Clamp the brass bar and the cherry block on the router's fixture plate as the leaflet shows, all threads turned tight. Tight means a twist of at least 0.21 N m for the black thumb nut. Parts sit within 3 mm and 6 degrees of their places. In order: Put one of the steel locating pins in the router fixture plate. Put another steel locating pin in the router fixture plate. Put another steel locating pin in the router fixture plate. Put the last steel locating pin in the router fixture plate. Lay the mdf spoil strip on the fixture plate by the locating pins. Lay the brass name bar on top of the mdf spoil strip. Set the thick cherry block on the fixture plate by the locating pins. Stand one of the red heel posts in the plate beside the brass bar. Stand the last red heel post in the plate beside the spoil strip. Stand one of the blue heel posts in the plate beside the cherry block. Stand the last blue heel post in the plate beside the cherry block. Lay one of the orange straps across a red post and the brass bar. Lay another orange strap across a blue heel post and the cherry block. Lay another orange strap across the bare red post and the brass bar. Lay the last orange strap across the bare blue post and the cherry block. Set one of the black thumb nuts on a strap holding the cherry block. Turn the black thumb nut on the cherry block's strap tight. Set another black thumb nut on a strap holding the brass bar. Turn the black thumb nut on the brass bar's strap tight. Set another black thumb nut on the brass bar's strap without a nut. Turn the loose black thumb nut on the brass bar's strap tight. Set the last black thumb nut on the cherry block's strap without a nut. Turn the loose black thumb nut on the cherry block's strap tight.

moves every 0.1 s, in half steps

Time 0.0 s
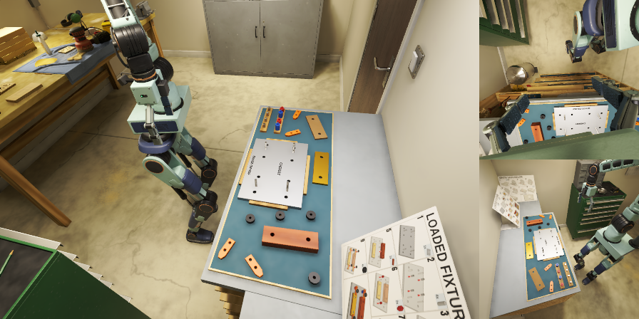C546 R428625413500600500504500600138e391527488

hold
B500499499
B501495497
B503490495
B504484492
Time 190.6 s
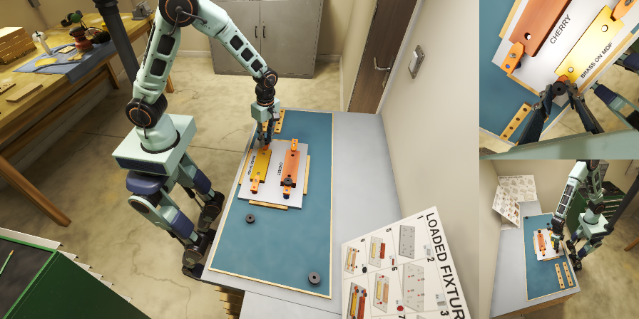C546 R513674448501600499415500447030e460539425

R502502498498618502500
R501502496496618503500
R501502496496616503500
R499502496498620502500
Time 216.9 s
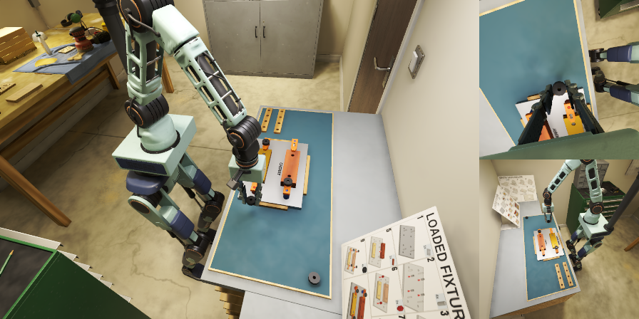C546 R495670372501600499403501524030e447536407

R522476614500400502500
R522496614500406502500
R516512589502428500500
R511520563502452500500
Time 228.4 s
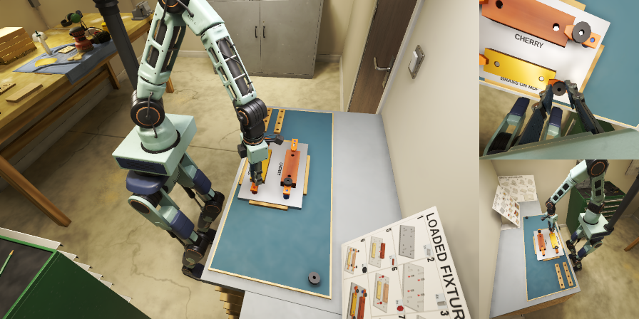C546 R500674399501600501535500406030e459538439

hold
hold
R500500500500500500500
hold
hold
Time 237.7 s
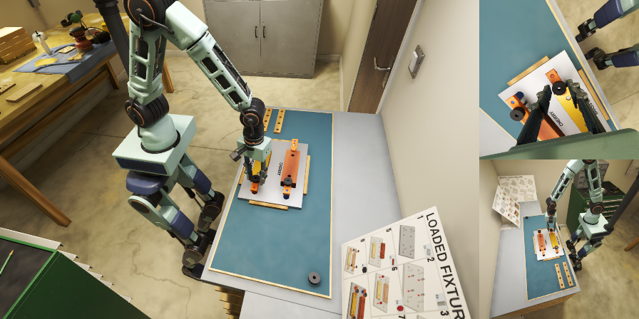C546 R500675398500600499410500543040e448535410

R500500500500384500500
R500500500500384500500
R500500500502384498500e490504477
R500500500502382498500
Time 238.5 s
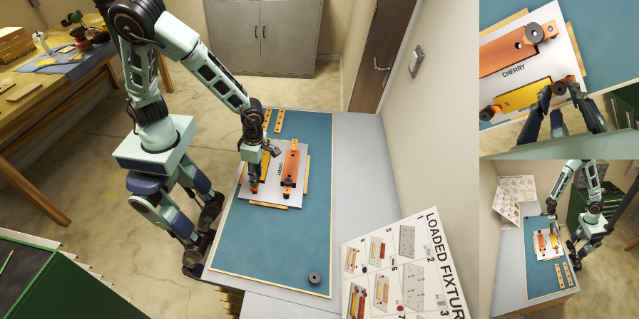C546 R500675398500600500474500404040e443538397

R500500500500486500500
R500500500500548500500
R500500502500594500500
R500500502500614502500
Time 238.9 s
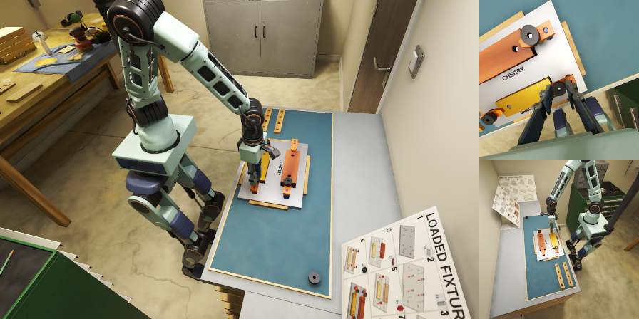C546 R500675398501600500449500414030e444537398

R500500502500618502495
R500500502498622502500
R500500502498620502500
R500500502498618502500
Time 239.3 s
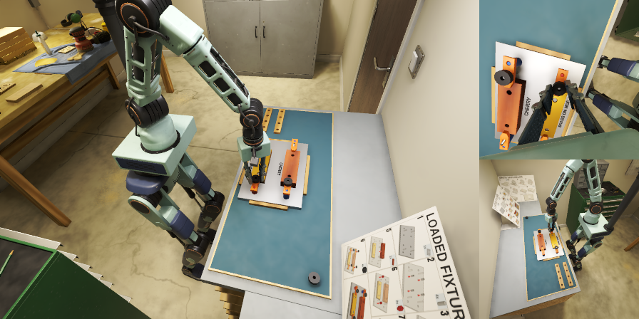C546 R500675398501600499401501484030e446536405

R500502502500620502500
R500502502500616502500
R500502502500616502500
R500502502500620502500
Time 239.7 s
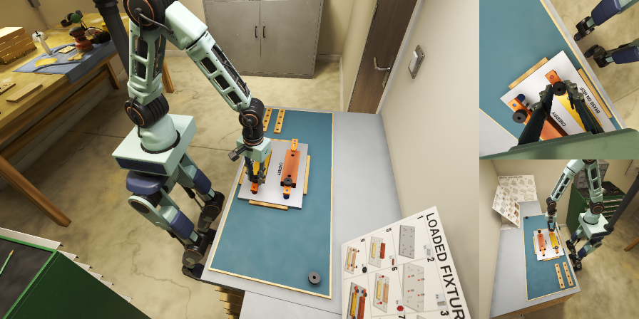C546 R500675398500600499425501566030e449535412

R500502500500620502500
R502502500500616502500
R502502500500618502500
R502502500500618502500
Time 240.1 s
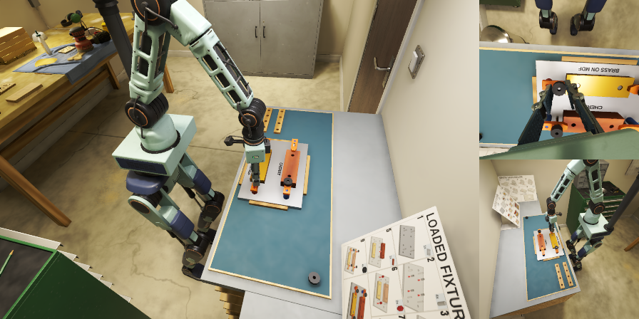C546 R500675398500600500504500600030e451535417

R502502498500620502500
R502502498500618500500
R500502498498618500500
R500502498498618500500
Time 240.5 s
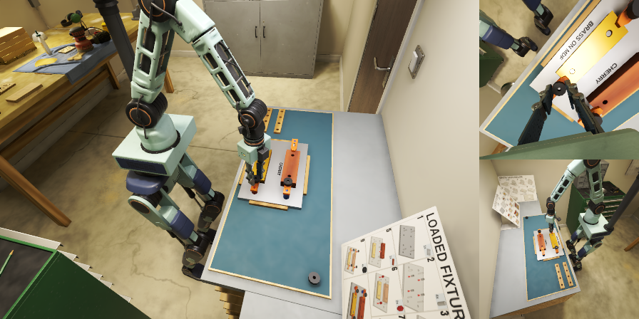C546 R500675399500600501580500560030e453535422

R499502496498620500500
R499500496498620500500
R499500496498616502500
R499500496498616502500
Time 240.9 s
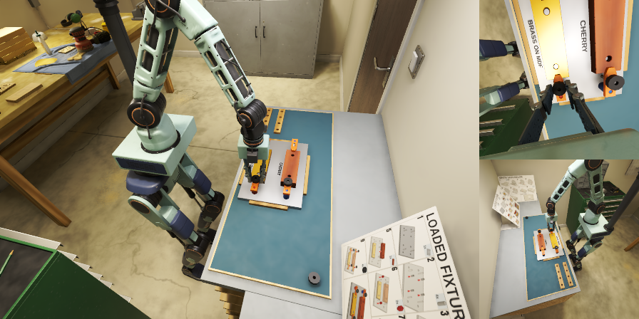C546 R500675399501600501597500475030e455536428

R499500496498616502500
R499500496498618502500
R499500494498610502500
R499500494498570500500
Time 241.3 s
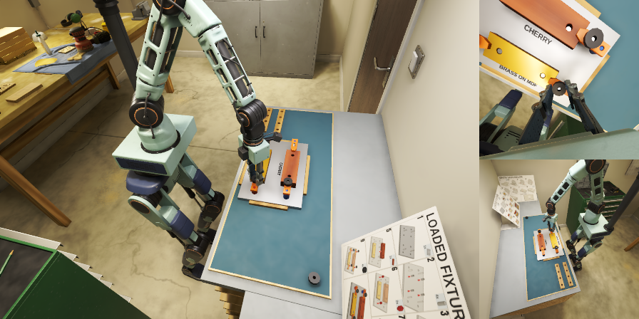C546 R500675399501600501545500411030e457537434

R499500496498526500500
hold
hold
R500500500500500500500
hold
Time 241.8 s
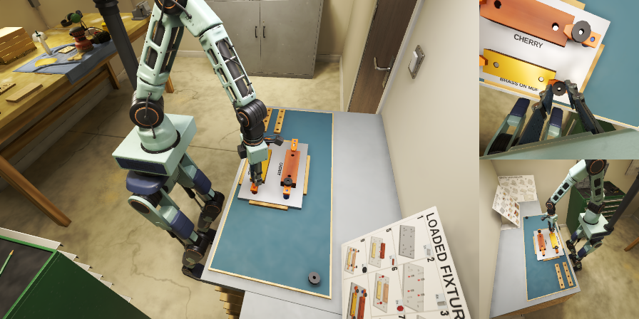C546 R500675399501600501534500406030e458538435

hold
hold
R500500498500496500510
R499500496498488500500
R499500496498450500500
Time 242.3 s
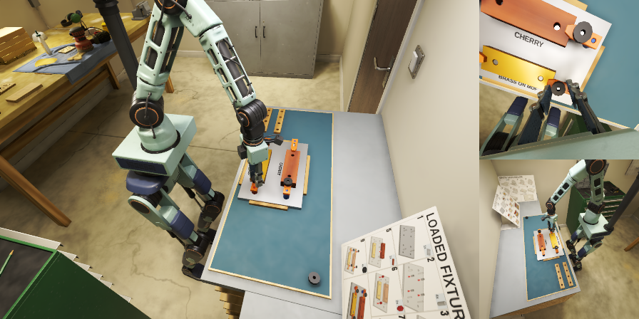C546 R500675398501600500542500409040e458538435

R500500498500410502500
R500500500500392502500
R500500500502392500500
R500500502502388500500
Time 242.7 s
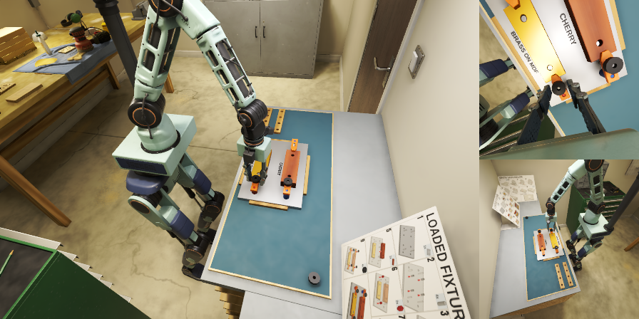C546 R500675398500600501594500467040e456536429

R500500500502388500500
R500500500502392500500
R500500500500390500500
R500500500500390500500
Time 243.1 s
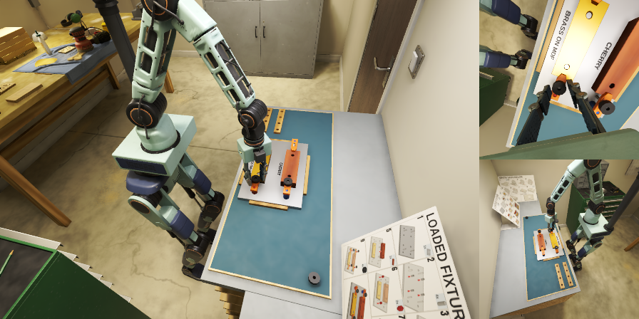C546 R500675398500600500588500548040e454536424

R500500502502390500500
R500500500502390500500
R500500500502390500500
R500500502500390500500
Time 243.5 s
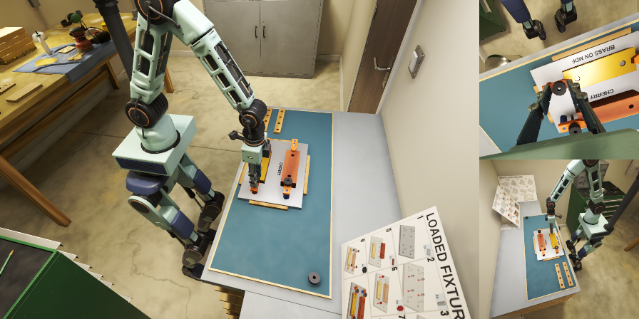C546 R500675398499600500522500597040e452535418

R500500500500392500500
R500500500502392500500
R500500500502392500500
R500500502502390498500
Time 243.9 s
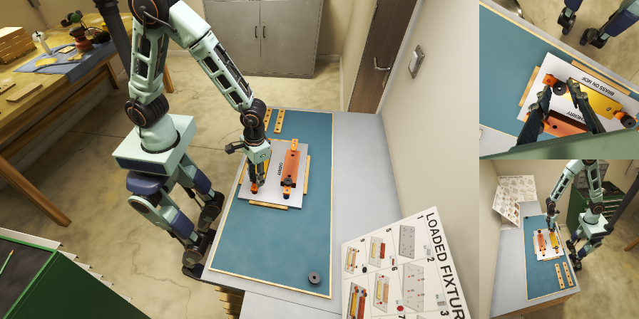C546 R500675398499600500443500582040e450536413

R498500502500390498500
R498500500500388500500
R500500500500398500482
R502500500502438500500
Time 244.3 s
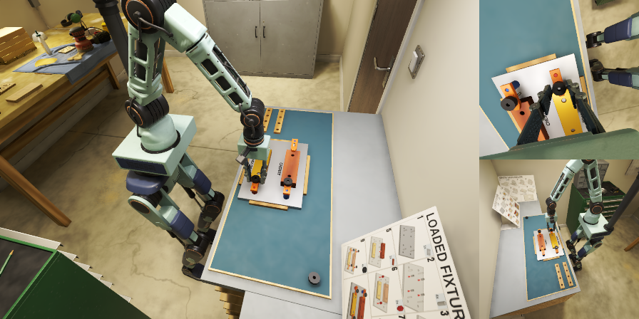C546 R500675398500600499402500520032e448536408

R500500500500488500500
R500500500500546500500
R500500500500586500500
R500500500500606500500
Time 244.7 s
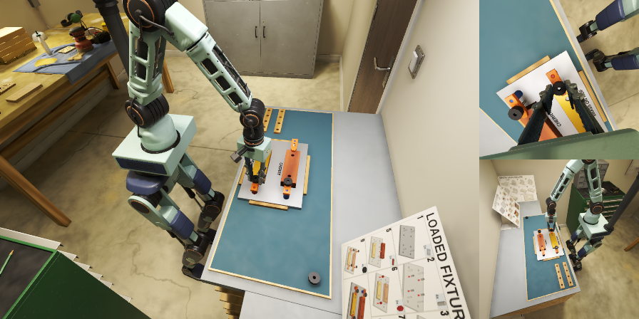C546 R500675398500600500418500557030e448536409

R500500500498608502490
R500500500498608502500
R500500498500608502500
R500500498500606502500
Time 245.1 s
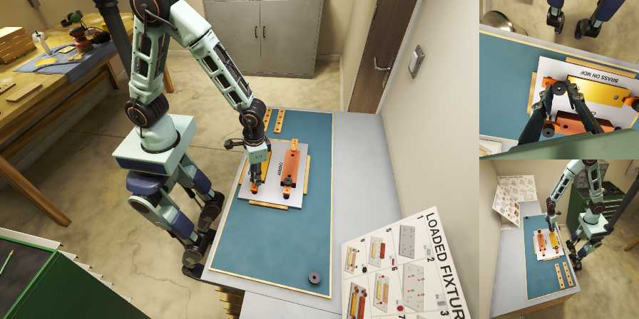C546 R500675398500600500485500599029e450535415

R500500498498610502500
R500500498498608502500
R500500498498606500500
R500500498498608500500
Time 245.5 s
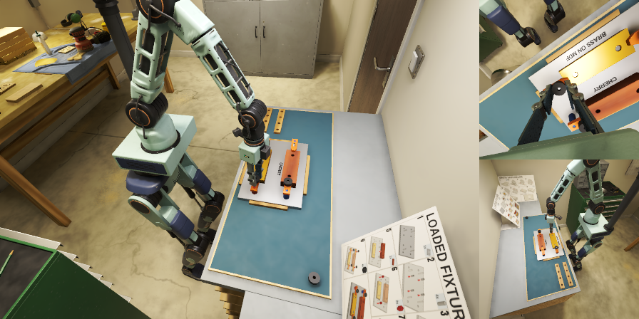C546 R500675398500600501562499578029e452535419

R500500498498606502500
R500500498498584502500
R500500498498560500500
R500500498498552500500
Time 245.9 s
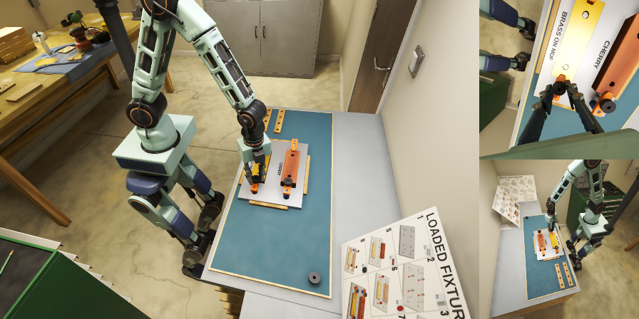C546 R500675399500600501595499530029e454536423

R500500498498550502500
R500500498498550502500
R500500498498550502500
R500500498498550502500
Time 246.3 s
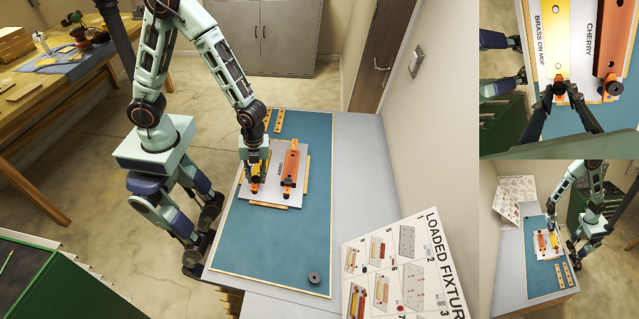C546 R500675399501600501600499493029e454536426

R500500498498548502500
R500500498498538502500
R500500498500524502500
R500500500500496500500
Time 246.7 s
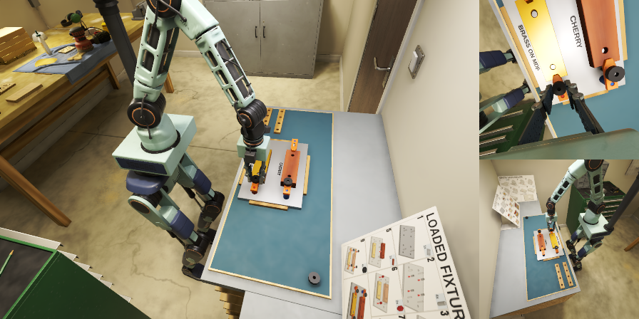C546 R500675399501600501596500471029e455536428

hold
hold
hold
hold
R500500500500508500500
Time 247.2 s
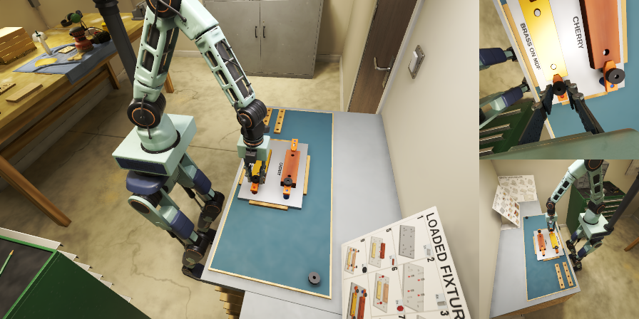C546 R500675399501600501597500474029e455536428

R500500500500518500500
R500500500500516500500
R500500500500508500500
hold
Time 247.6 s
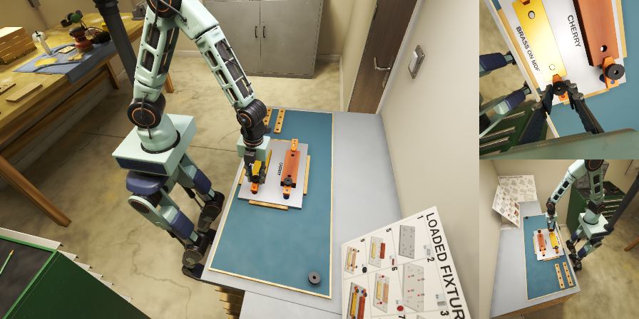C546 R500675399501600501594500467029e455536428

hold
R500500500500504500513
hold
hold
R500500500500500500500
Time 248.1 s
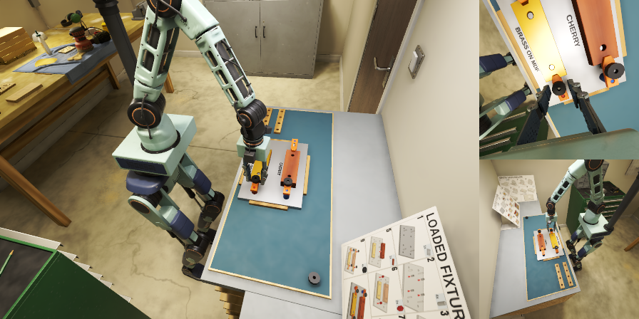C546 R500675399501600501594500465043e455536428

hold
hold
R500482500
R501462496500498500504
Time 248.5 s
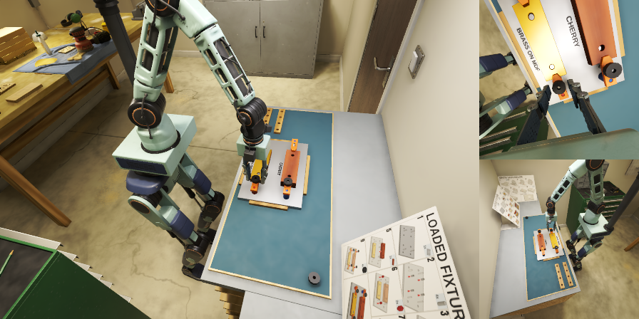C546 R500672399501600501594499466043e454536429

R512450476500490500500
R523450449500480500500
R535468423500472500500
R542484405500470500500
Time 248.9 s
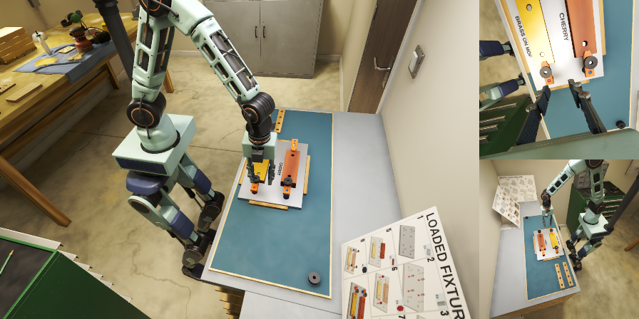C546 R505663386501600501598499482047e452535426

R545496399500470500500
R547500396500468500500
R547500396498468500500
R545500399498470498500
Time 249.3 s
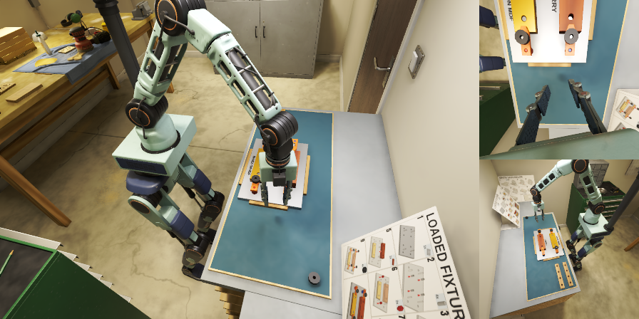C546 R516663363500600501600500505047e463542414

R545500397498468498500
R545502397500468498500
R545502401500470498500
R547502398498470498500
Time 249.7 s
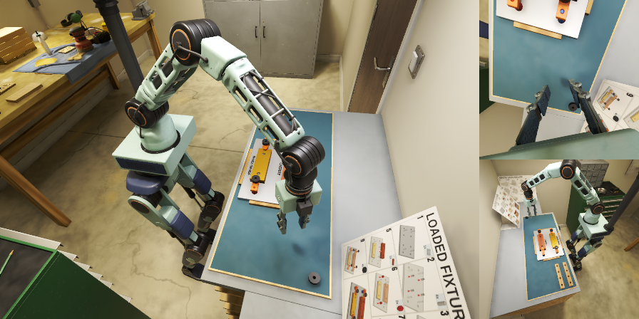C546 R525663340500600501596500529047e471554399

R545506401498470498500
R545514401500470498500
R542534405498470498500
R537552420498472498500
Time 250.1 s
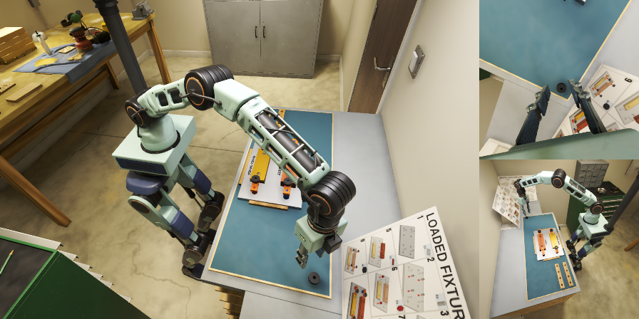C546 R534668319499600500587501550047e477574383

R525558449498480498500
R514556475498490498500
R507532493497496496500
hold
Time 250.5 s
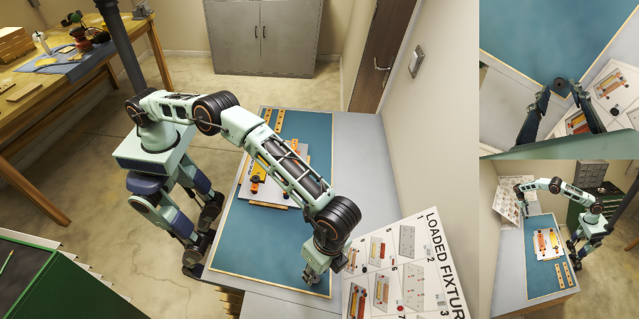C546 R536677314500600500583500556047e479587377

hold
hold
hold
hold
hold
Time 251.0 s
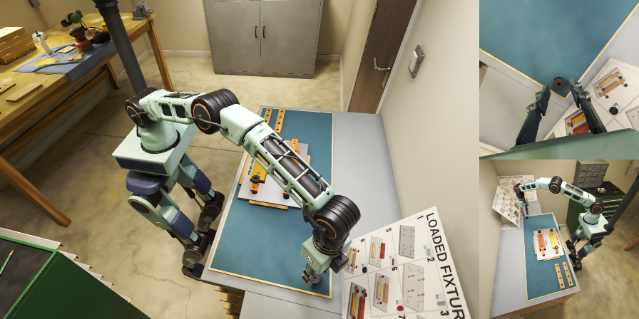C546 R536677314500600499583500556047e479586377

R500516500500510500500
R500532500500520500500
R500538502500514502500
R500532500500504500475
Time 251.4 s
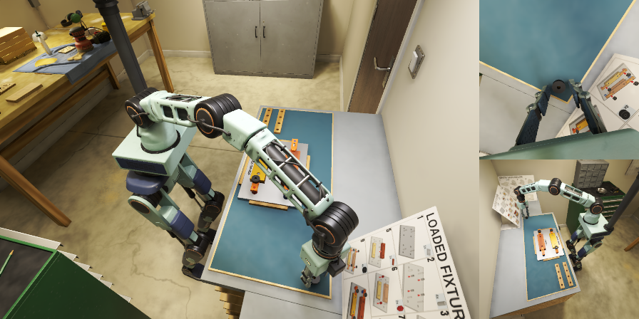C546 R537683314500600500588501548047e480589377

R498520500
hold
R502498500500500500500
hold
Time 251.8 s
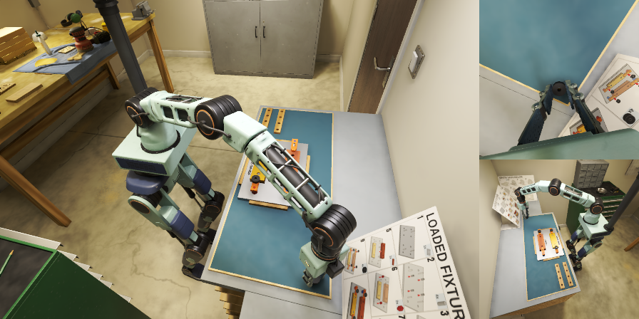C546 R537685314500600500588500548030e480590376

hold
hold
hold
R500484500
R500466502500496500500
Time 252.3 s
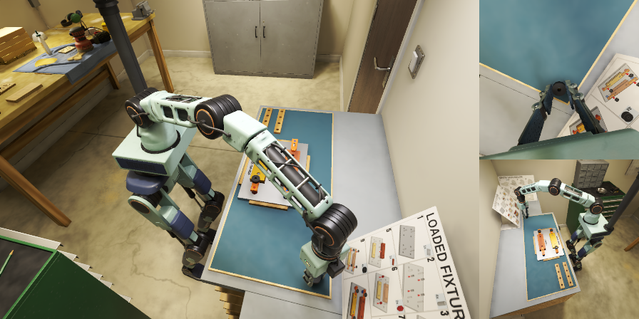C546 R537683314500600500587500549030e480590376

R500438514500468500500
R500422533500438500500
R501424563500420500500
R502440593500412502500
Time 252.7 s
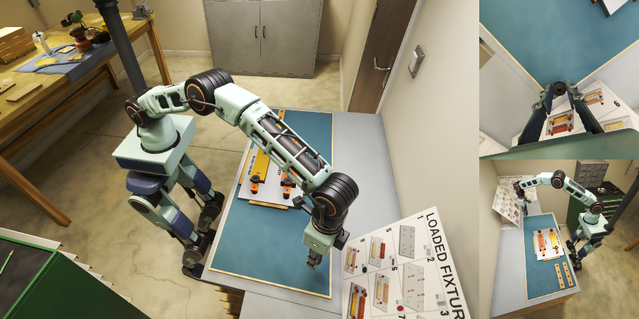C546 R537668324501600499555500584030e477576382

R503462611500408502500
R505478619502406502500
R503492621502408502500
R503498619502410502500
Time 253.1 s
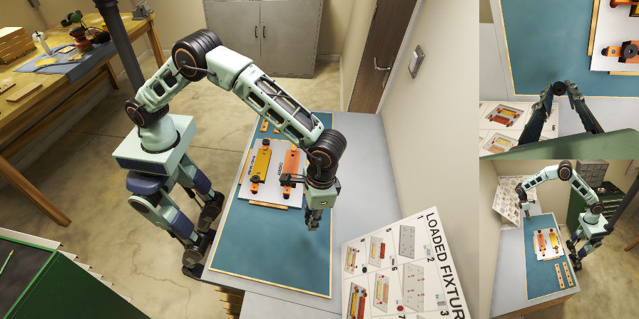C546 R538664350500600499487501599030e472559393

R503500621502408502500
R503500619502406500500
R503500619502408500500
R503498621502408500500
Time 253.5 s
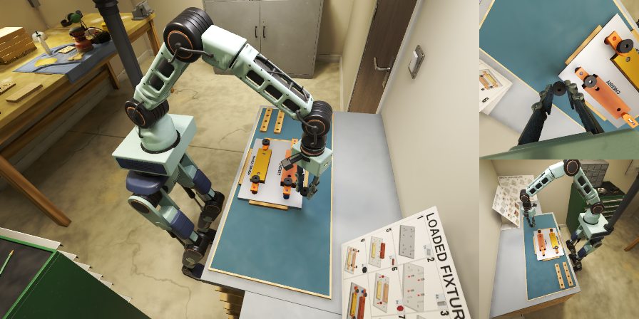C546 R539664377500600499426501567030e468551401

R503498619502410500500
R504500623502406500500
R504502623500406500500
R504500623500406500500
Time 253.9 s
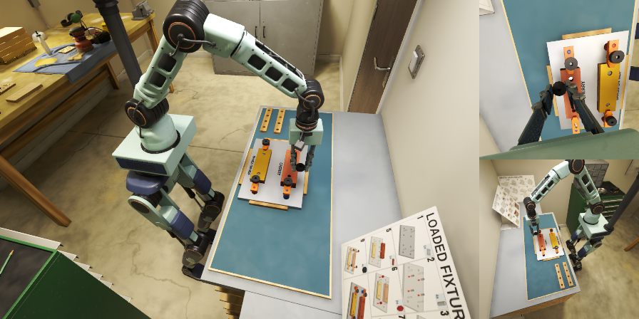C546 R540664403500600499400500503030e466547407

R504500623502406500500
R501500622502408500500
R501500620502408500500
R502502615502412500500
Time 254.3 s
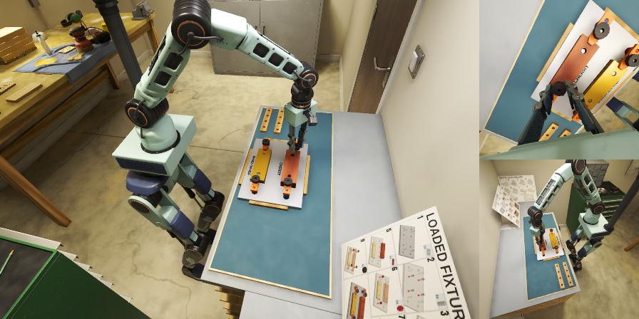C546 R540664430500600499422500437030e468547412

R504512589502432500500
R502520557502458500500e519514517
R501516526502480500500e512508510
hold
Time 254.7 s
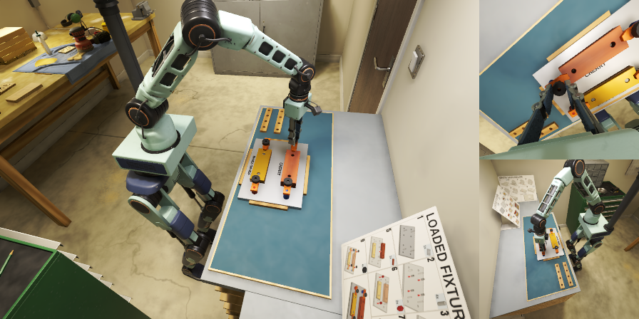C546 R541667441500600500443500418030e472550415

hold
R500500498
hold
hold
R500500500
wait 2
R502502498
R503504495498500500500
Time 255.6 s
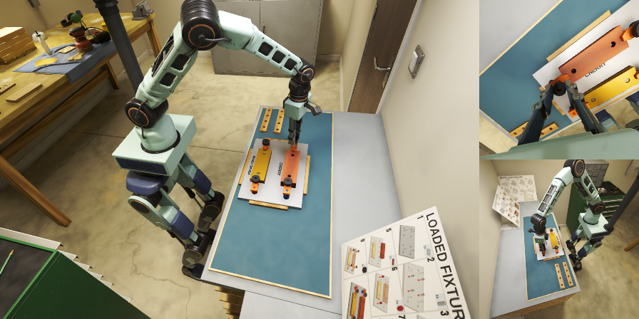C546 R541667441500600500443500418030e472550415

R503508495
R502510498498500498500
R500510500
R500510502
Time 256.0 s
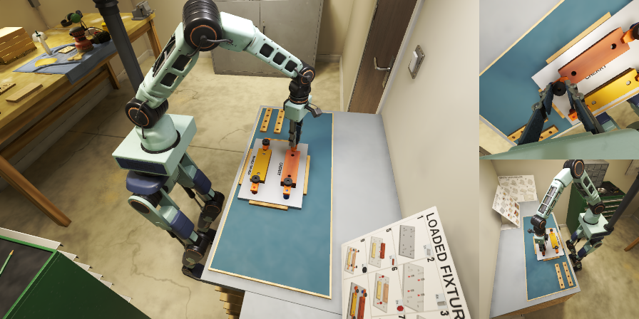C546 R541669440501600499443500418030e473550416

R500512500
R500510500
hold
hold
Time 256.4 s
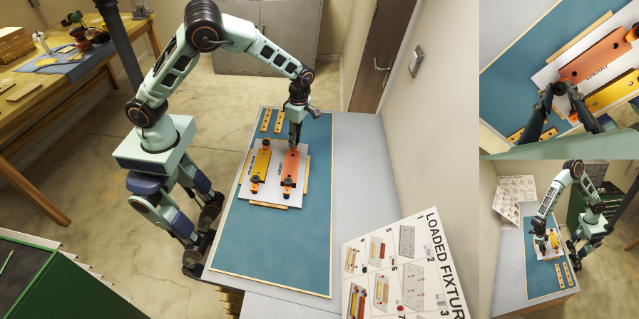C546 R541671440501600499443499418030e474551416

R500500500
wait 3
R500502500500502500505
R500502500500512500500
R500502500500552500500
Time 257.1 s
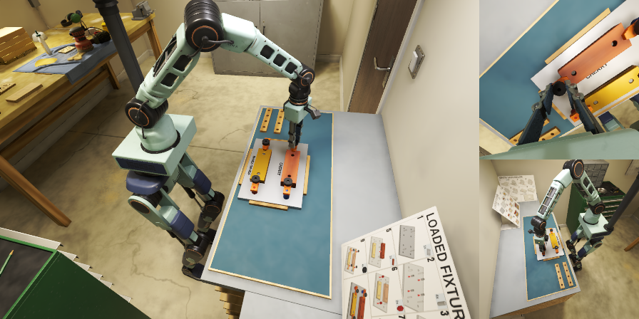C546 R541671440501600499436499423030e474551416

R500504500500594500500
R500504500500614500500
R500504498498618502500
R500504498498618502500
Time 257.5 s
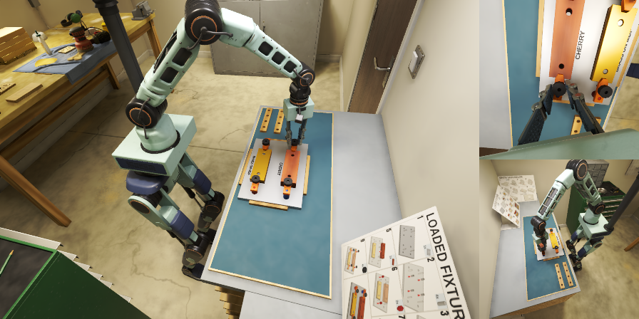C546 R541671440500600499400500497030e473549423

R500504498498620502500
R500504498498616502500
R500504498498618502500
R500504498498618502500
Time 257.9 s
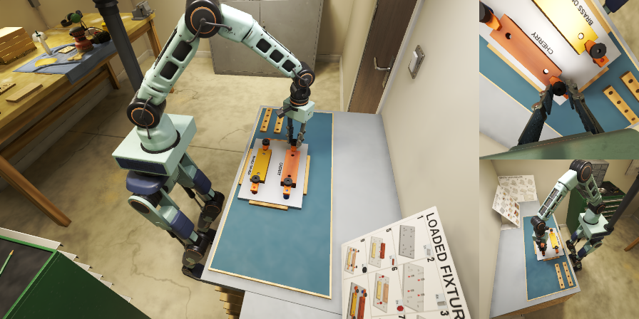C546 R541671440499600500434500575030e473548430

R500504498498618502500
R500504498498620502500
R500504498500618502500
R500504498500616500500
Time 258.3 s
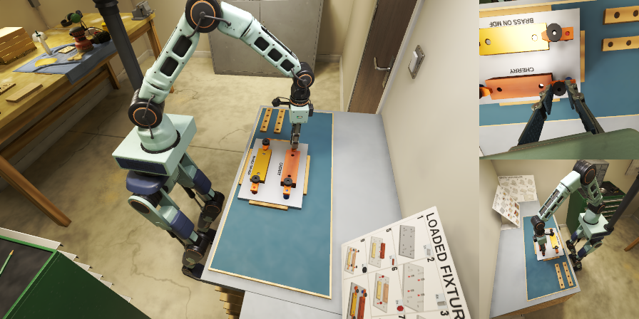C546 R541671440499600501517499598030e472548437

R500504498498618500500
R502504498498620502500
R501504496498616500500
R501504496498618500500
